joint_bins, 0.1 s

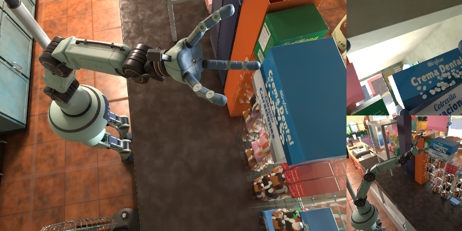R joints 33 22 49 -1 -14 153, 627 -381 1740, 74 -45 49, 10 -65 -75, 142, tips 0 -83 146, 72 42 146, -72 41 146. Torso joints 321. Camera 516 -620 2121, -3 37 -93, 98 -15 -10

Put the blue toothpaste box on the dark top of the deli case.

129 126 131 134 127 122 255 128 128 128 128 128 128 128 128 128 128
